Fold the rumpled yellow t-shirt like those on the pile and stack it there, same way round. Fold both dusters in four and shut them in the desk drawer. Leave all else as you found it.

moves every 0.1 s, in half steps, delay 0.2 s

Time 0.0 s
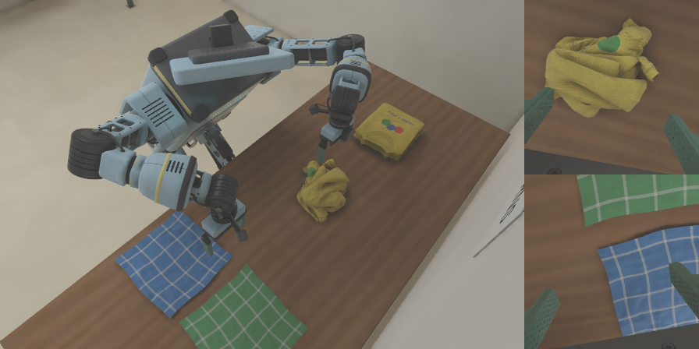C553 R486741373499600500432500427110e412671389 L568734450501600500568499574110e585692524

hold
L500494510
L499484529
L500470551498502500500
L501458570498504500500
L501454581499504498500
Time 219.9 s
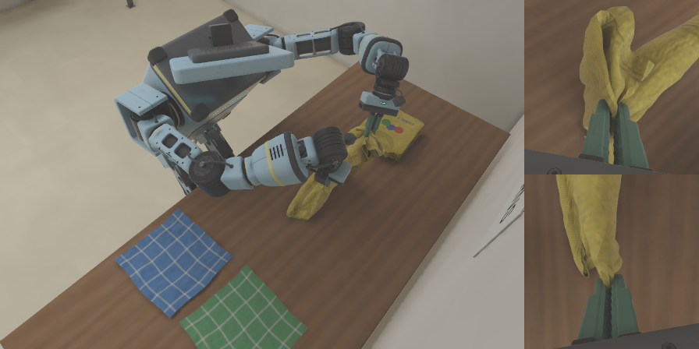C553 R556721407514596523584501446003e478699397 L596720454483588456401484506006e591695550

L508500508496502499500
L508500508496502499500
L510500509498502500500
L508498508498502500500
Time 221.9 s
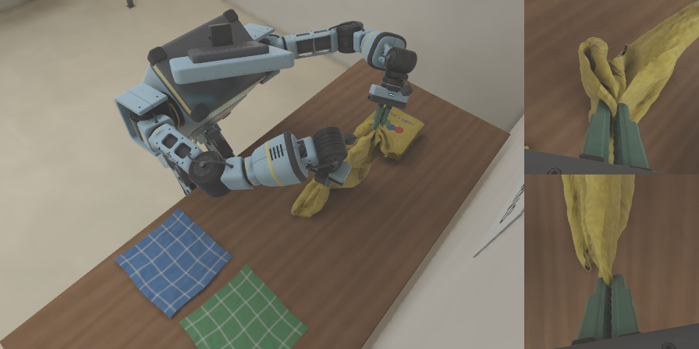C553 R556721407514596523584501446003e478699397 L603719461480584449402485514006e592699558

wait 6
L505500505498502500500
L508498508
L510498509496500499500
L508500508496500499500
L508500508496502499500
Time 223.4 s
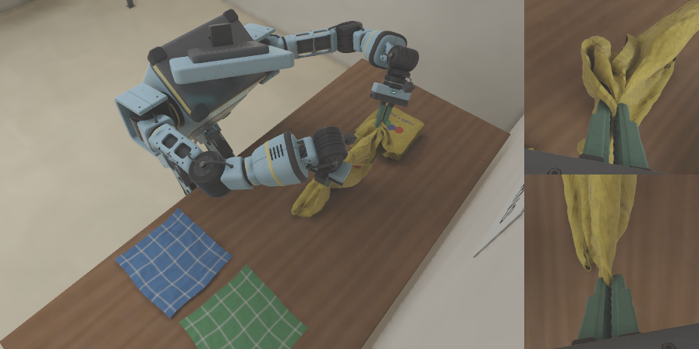C553 R556721407514596523584501446003e478699397 L606719464479582446402486517006e592701561

L506498508496500499497
L507500506496502499500
L506500508496502499500
L508500508496502501500
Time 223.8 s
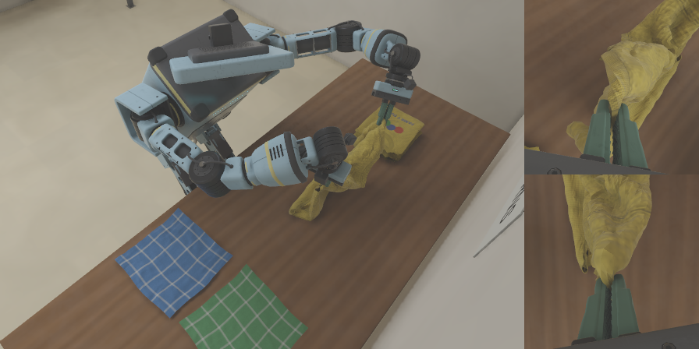C553 R556721407513596523584501446003e478699397 L608719465479580444402487518002e592702563

L508500508
L508500508496502499500
L506498508496502499509
L506498508496502499500
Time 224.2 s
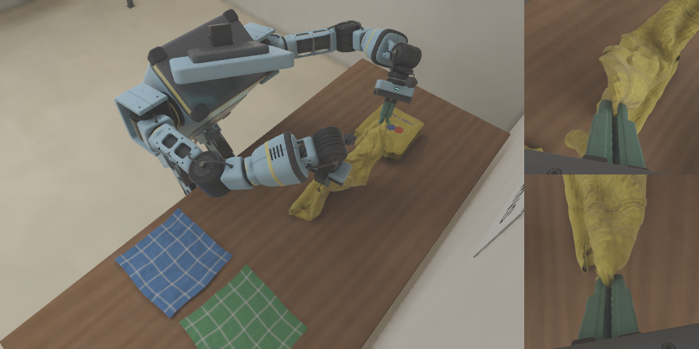C553 R556721407513596523584501446003e478699397 L609719467478578442403488520002e591703565

L506498508496502499500
L508500508
L507500506496502499500
L503500503
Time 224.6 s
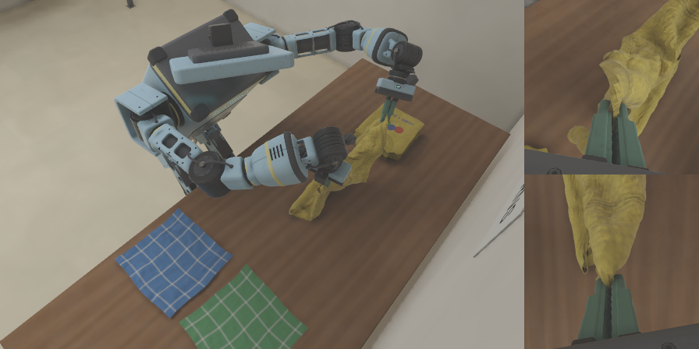C553 R556721407514596523584501446003e478699397 L611719469478577440403489521003e591704567

hold
hold
hold
hold
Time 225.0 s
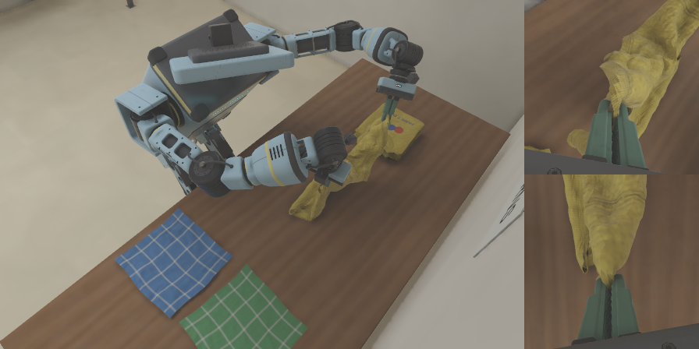C553 R556721407513596523584501446003e478699397 L612719470478576439403490522003e591704567

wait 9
R493502486500504498500 L498502493502508500490e501492488
R487506470501508494500 L496504483502516500500
R479512452505512489500 L494506472502524500500
R473518442505516487500 L493510468502532499500
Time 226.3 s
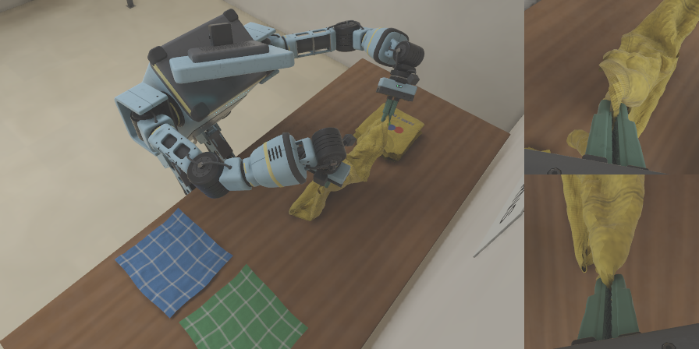C553 R555721404516596522583499444003e475699394 L611719468474576441405489528002e592703564

R470516437505518487500 L492510465502534499500
R472518438503516486500 L494512464503532497500
R483528436499514485500 L502526457500524490500
R497542437493512486500 L512544451496514483500
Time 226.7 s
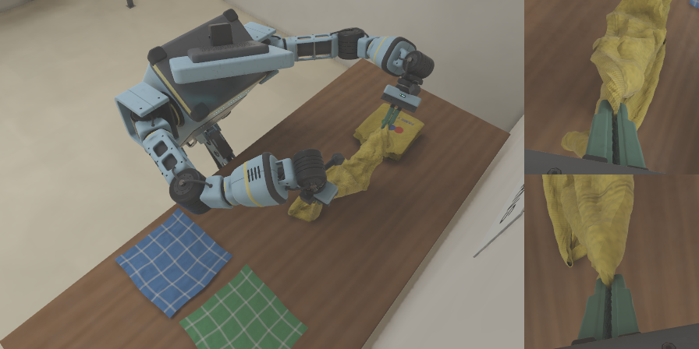C553 R548725391529593523575493434003e463706385 L610721460462578451414489550002e593703550

R504548439491512487500 L518554451491508479500
R506548442488512489500 L520556451489506477500
R507550444489510487500e474522488 L520558453491502477500
R510554449489508487500 L519560457491498477500
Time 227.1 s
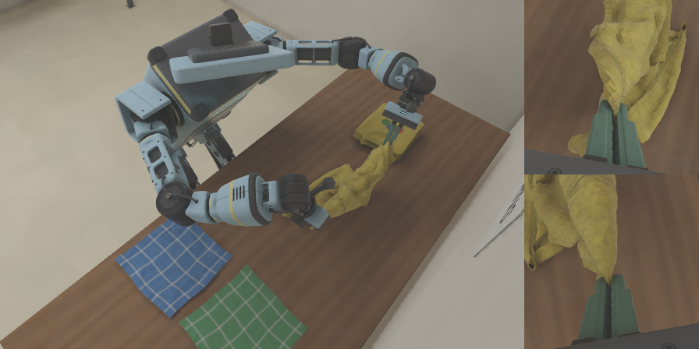C553 R549735377539591514568482429003e456713382 L613732450469581450418504557002e592707542

R512558458489508487500 L521564464489494477500
R514560466488508489500 L523566473489492477500e504522509
R512550476492506492500 L521554480492492482500
R508534483493504494500 L515538487493494488500
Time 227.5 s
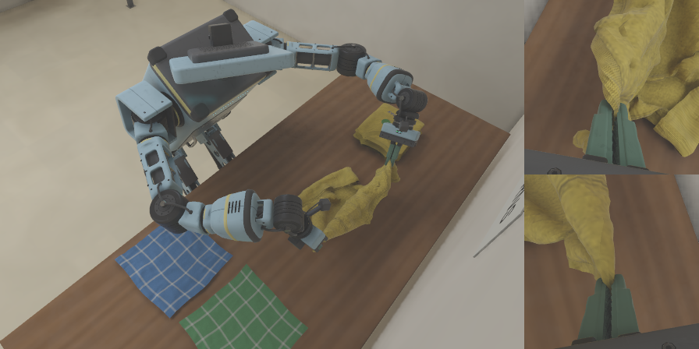C553 R551748368548588504561470427003e452720380 L618746441485581443419522554002e593712541

R504516491 L506520493496496493500
R501506496499500498500
hold
hold
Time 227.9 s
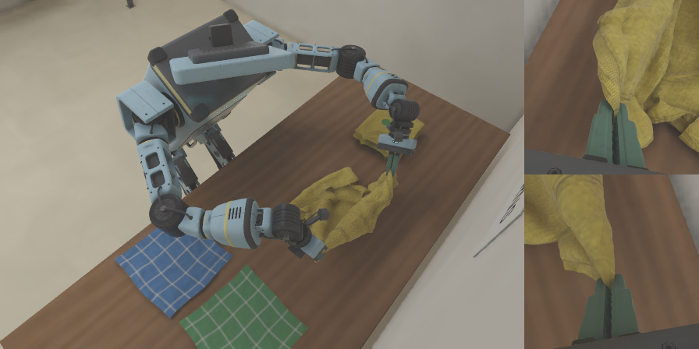C553 R552753366551586501559466427003e451723380 L620752440491580440419529551002e593714542

hold
hold
hold
hold
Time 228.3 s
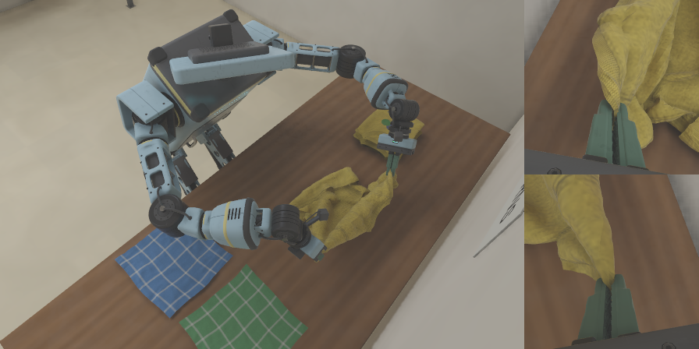C553 R552753365551586501559466427003e451723380 L619752440491580440419529551002e593714542

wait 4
R498514501501500502500 L500514502502500500500
R495530503505498505500 L499528506504502501500
R492548506506496508500 L496546507507504504500
R492560508508496508500 L494556509509506504500
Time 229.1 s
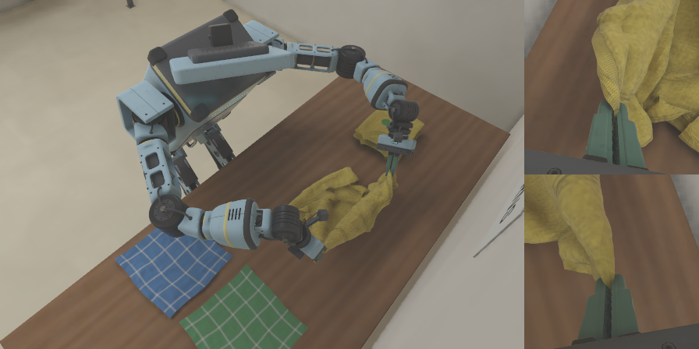C553 R552756366549587503560468427003e451724380 L619755440490581442419528552002e593715542

R490566508510494511500 L493560511509506504500
R486562509510494511500e503518505 L492558515509506504500
R474552522510494511500e490514500 L480548524511506505500
R463542534513492513500 L467536533515508506500
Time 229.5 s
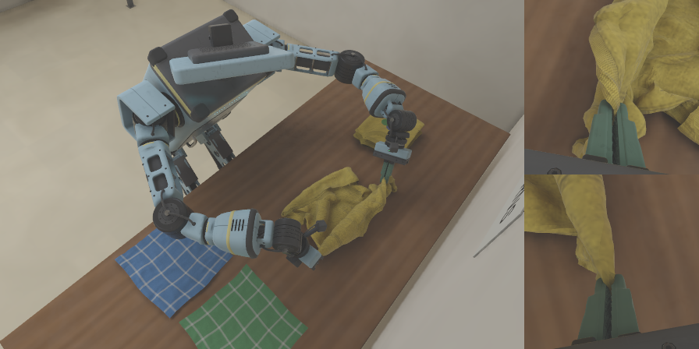C553 R549769368542590511565478428003e452729381 L618767442485584448421521557002e592720541

R455536541515492516500 L463532540517508506500
R458534539513492515500 L464532539517508508500
R466528531511494513500 L470526532513508505500
R476520523508496508500 L480518522509506504500
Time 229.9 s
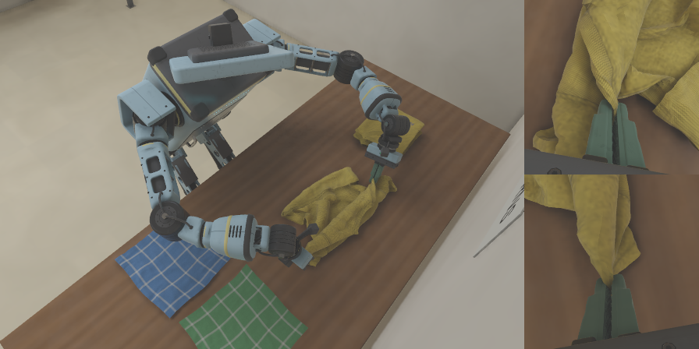C553 R541778376532592521571492430003e448733381 L610775450478588459423510563002e593722544

R487510511 L491510512
R495504503501498502500
L500500500502500500500
hold
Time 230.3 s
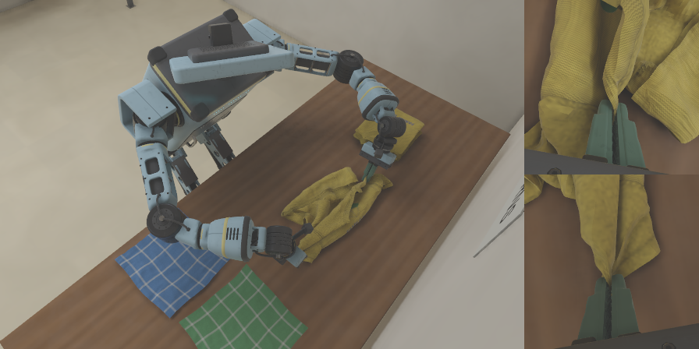C553 R537780379527593526573497431003e447734381 L607777453475590463425506565002e593722545

hold
hold
R500500500
R500500500500500500523
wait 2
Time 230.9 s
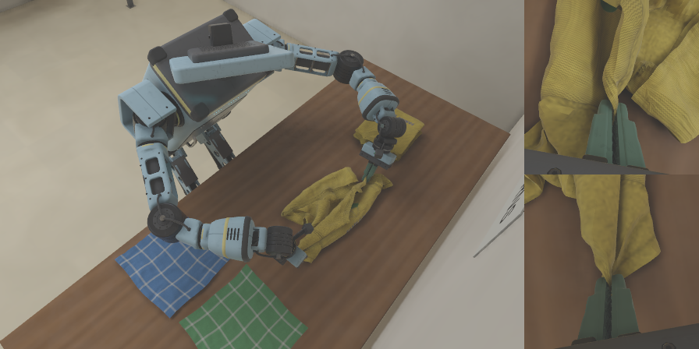C553 R537780379527593526573498432003e447734381 L607777453475590464424506565002e593722545

hold
R500498500
R499494498
R495480495500500500505
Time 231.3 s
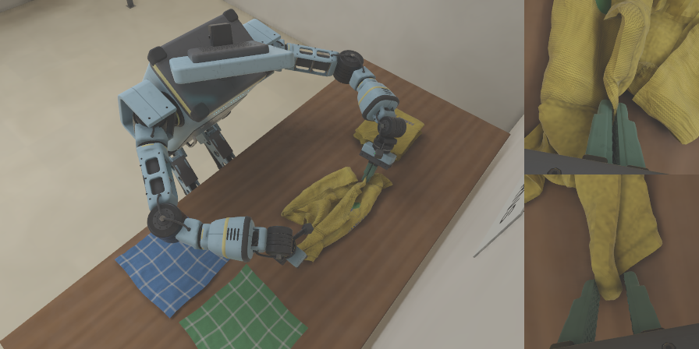C553 R537780379527593526573498431026e447734381 L607777453475590464424506565002e593722545

R494450492
R494428492500500500505
R497422497498500501500e504458493
R504428509494500507504
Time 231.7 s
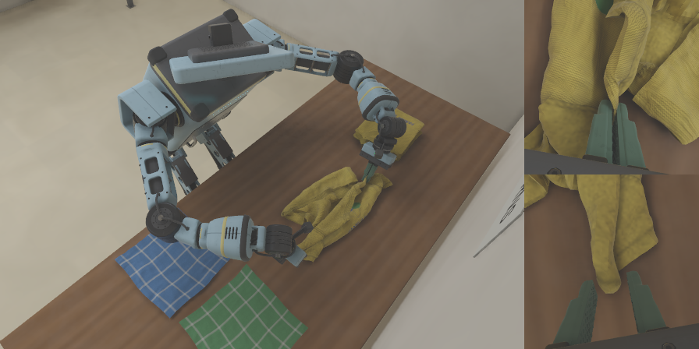C553 R536773378528593526573497431036e446730380 L607777453475590464424506565002e593722545

R516440527488500516500
R526450543483498520504
R531452549482498522500
R528454544483500520500
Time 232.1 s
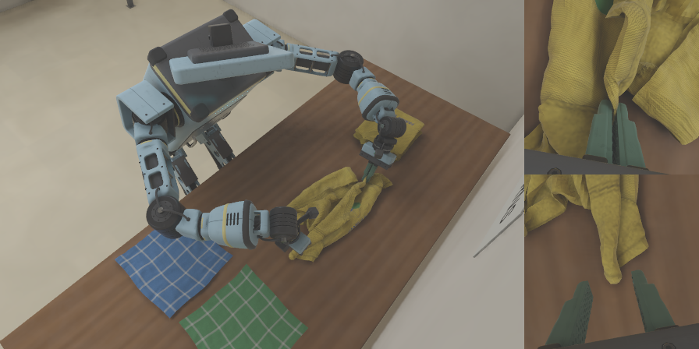C553 R539757383518597518573499432044e454720381 L607777453475590464424506565002e593722545

R523464534486500515500
R515476522491500510500
R508490510497500505500 L498500500
R501498502
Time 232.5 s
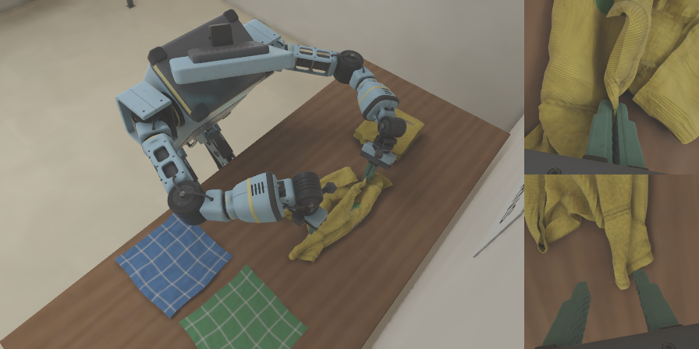C553 R544749390507599508574501432044e466713386 L607777453475590464424506565002e593722545

hold
hold
R508512502501502496500
R517526504500508492495
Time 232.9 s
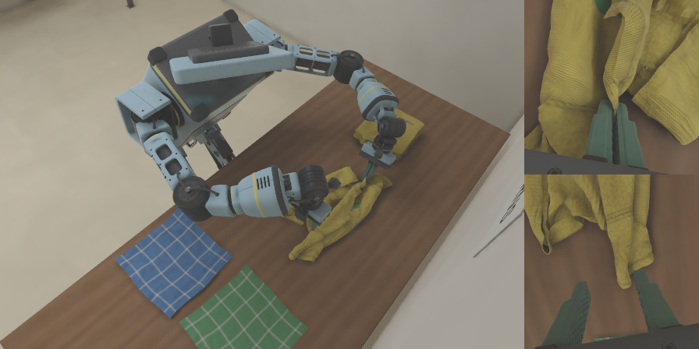C553 R544748391505600507573501432044e467712387 L607777453475590464424506565002e593722545

R527540507501512488500
R535548510504514484494e496526499
R538552511504516483500
R539550509502518482497
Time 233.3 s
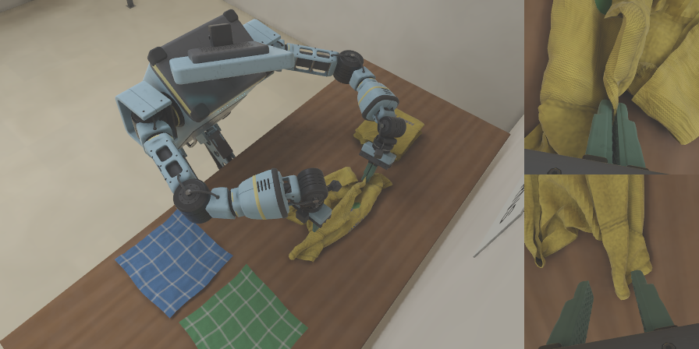C553 R549755392513599507569497428035e466717387 L607777453475590464424506565002e593722545

R536552511502516482500
R533552510502512484500
R525558508502508492500
R518558509
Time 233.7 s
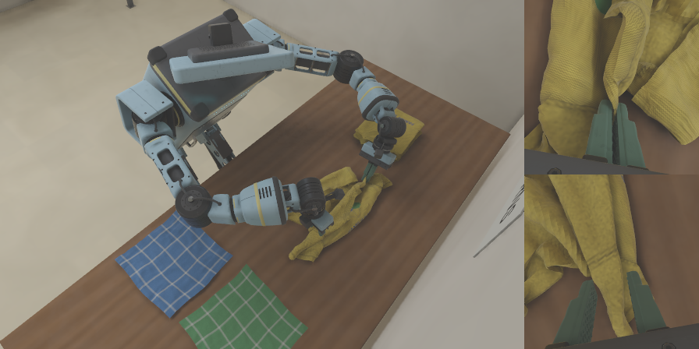C553 R557766394526596507559490420031e466725387 L607777453475590464424506565002e593722545

R513548507
R507534504
R503516503
hold
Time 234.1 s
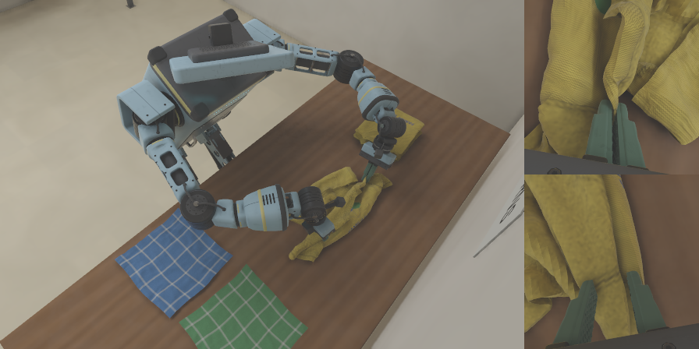C553 R561778396528596507556489418031e468731389 L607777453475590464424506565002e593722545

hold
R500500500
hold
R500500500500500500490
R502500499500500500490
R503500495500500500490
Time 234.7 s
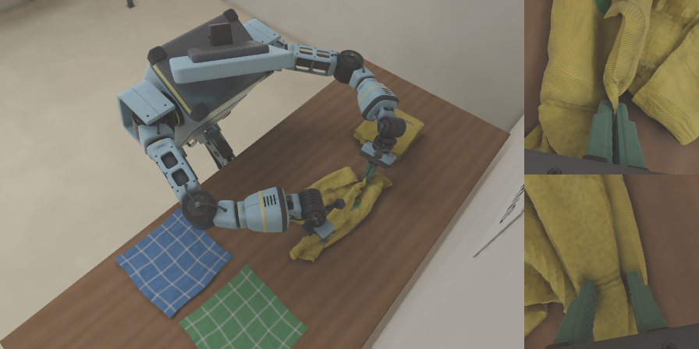C553 R561779396528596507556489418031e468731390 L607777453475590464424506565002e593722545

R503500495500500498490
R503502495500500498491
R503502495500500500497
R505500495
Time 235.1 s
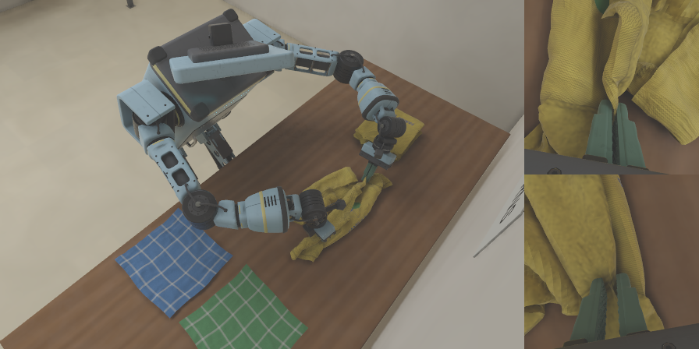C553 R562779395529595507556489418008e469731390 L607777453475590464424506565002e593722545

R505500495500500500495
R503500495
hold
hold
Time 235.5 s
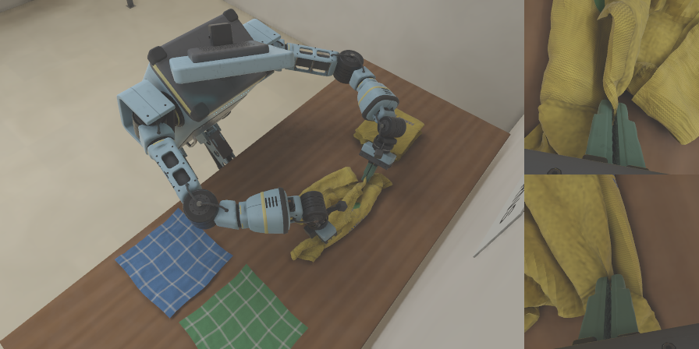C553 R562779394529595507556489418002e470731390 L607777453475590464424506565002e593722545

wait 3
R498492500500498500500 L500490500
R496480499500496500500 L500478498498500500500
R496464501500494498500e492482492 L501466496499500498500
R494456501502492499500e496474491 L499460496499500498500
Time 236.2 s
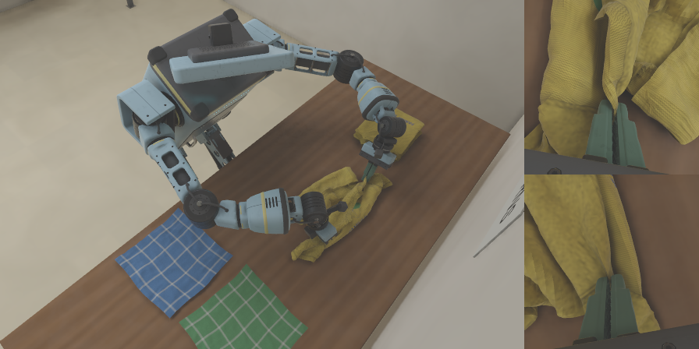C553 R562778394529595508557489419002e469730390 L607776453475590463424506565002e593721545

R494454501502490499500 L499456494
R496454501502490499500 L501456494498498500500
R496462501502492499500 L499464496
R496474501 L500474498499500498500
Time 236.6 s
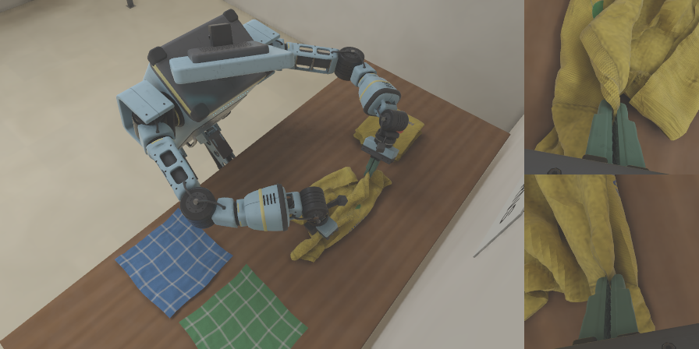C553 R561768394530595511562489422002e468725388 L607767452477590462424508565002e593717545

R498486500500498498500 L500488498e500486500
L500496500500500500500
hold
L500502500
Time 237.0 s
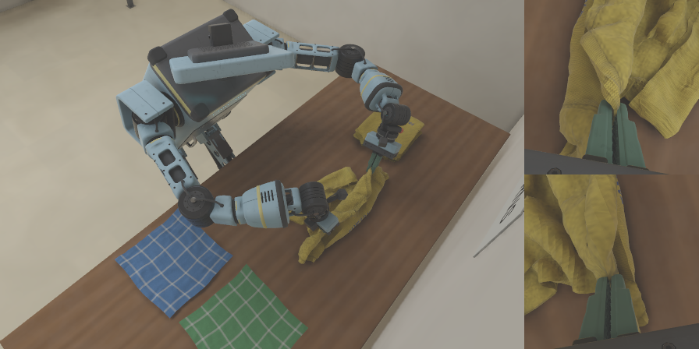C553 R561763394531594512564489424002e468724388 L607762452478589461424509564002e593715545

hold
hold
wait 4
R494480499 L496478499498500500500
R488456497499500498500 L493454496497498497500
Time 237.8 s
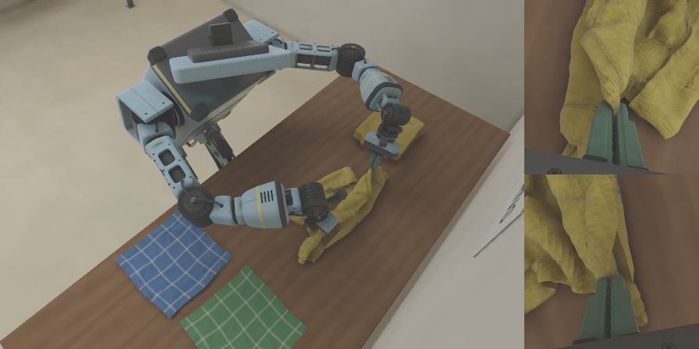C553 R561764394531594512564489424002e468724388 L607762451478589461424509564002e593715545

R481428495498498493500 L487428493495496495500
R477412494498498491500 L484410490495496495500
R475402492496500493500 L484402490493496494500
R475404492496500493500e476454488 L483402492493496494500
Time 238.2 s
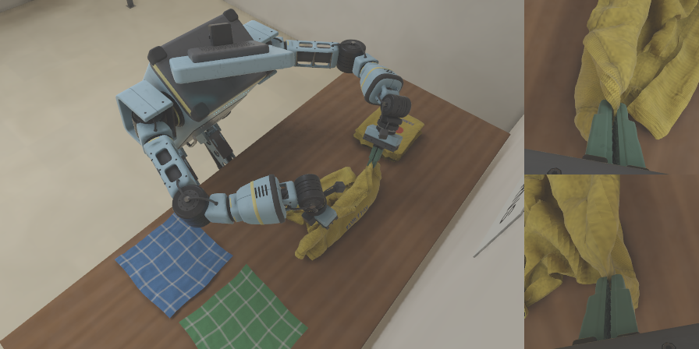C553 R557749393535593511564485425002e464718385 L605748450482589458423514562002e593709546

R477404492498498491500e476454490 L483402492493496496500
R475404492498498491500e479458493 L482402489493496496500
R475404492498500493500e486454497 L482404489495496495500
R475404492498500493500 L480404491495496495500
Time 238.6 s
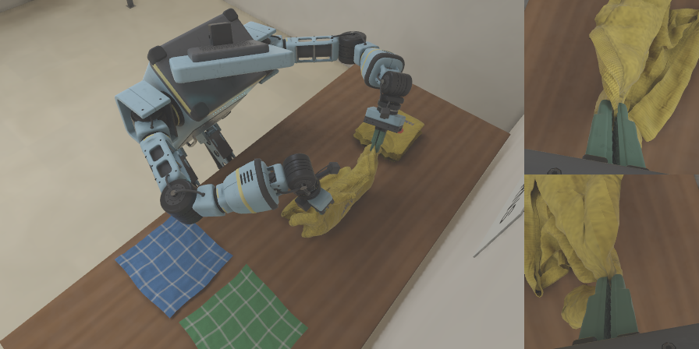C553 R552728391540591509563479425002e459709383 L601726448487587452421520558002e592700546

R475404492496500493500 L479404493493496494500e488452491
R475404492496502493500 L479402493493496494500e485452492
R473404491496502493500 L479406493495496495500e483452486
R473406491498500491500 L480406491493496496500
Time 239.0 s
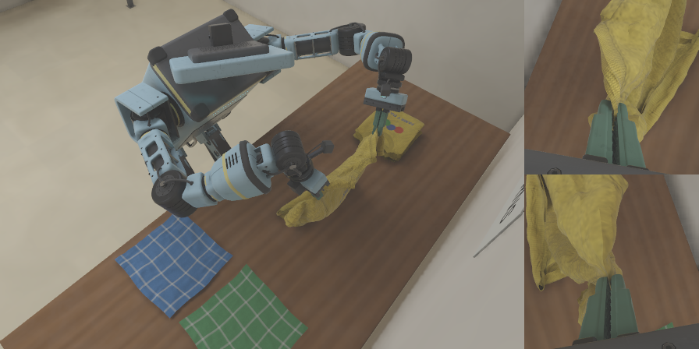C553 R546706389545589506561474426002e456698383 L597705446492585448421526555002e589690544

R475404492498500491500 L478404490493498494500
R475408492496502493500 L479408493495496495500
R481424495495502495500 L483424496495496497500
R486446497497500495500 L488448497497498497500
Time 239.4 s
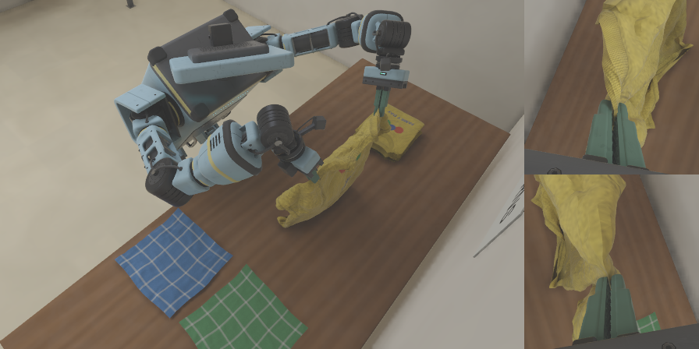C553 R541686387551586504559469426002e454689385 L592684444496583444420531552002e585680539

R494472499 L495474497
hold
L500500498498500500500
hold
